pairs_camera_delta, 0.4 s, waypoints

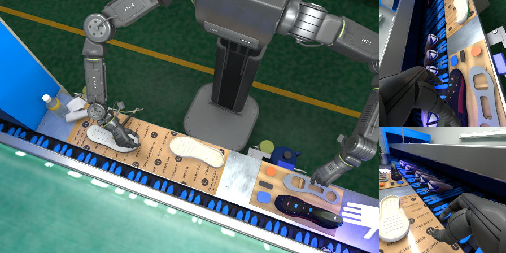R -210 57 1162, 59 24 77, 23 86 -45, 12, tips 13 22 105, 13 57 105, 6 36 62, -8 33 55, -18 32 50. L 493 196 1058, 25 59 77, 93 -35 -3, 51, tips 12 5 104, 13 -80 105, 5 -36 63, -8 -34 56, -18 -33 50. Base. Camera 1252, -2 -36 -93

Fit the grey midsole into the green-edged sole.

R: position x=+0 y=+0 z=+0 grip=+1 thumb thumb_x=+0 thumb_y=+0 thumb_z=+0 index index_x=+0 index_y=+0 index_z=+0 middle middle_x=+0 middle_y=+0 middle_z=+0 ring ring_x=+0 ring_y=+0 ring_z=+0 little little_x=+0 little_y=+0 little_z=+0 | L: position x=+2 y=+38 z=+98 rotation rx=-4.0 ry=+6.1 rz=+34.0 grip=-17 thumb thumb_x=+1 thumb_y=-9 thumb_z=-6 index index_x=+0 index_y=+18 index_z=-13 middle middle_x=+0 middle_y=+0 middle_z=+0 ring ring_x=+0 ring_y=+0 ring_z=+0 little little_x=+0 little_y=+0 little_z=+0 | base forward=+0 left=+0 turn_left=+0.0
